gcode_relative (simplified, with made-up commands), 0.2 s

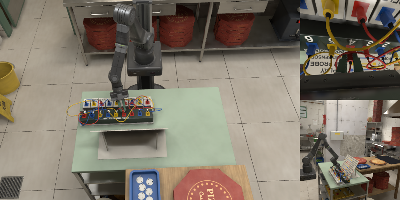R 530 -145 102, 58 16 -80, -27 96 0, 13. Base. Camera 1490 17 1536, -58 1 -81, 3 100 -1

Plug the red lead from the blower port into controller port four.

G91 G1 X0.8 Y1.2 Z0.1 A0.0 B0.0 C0.0 S0.3
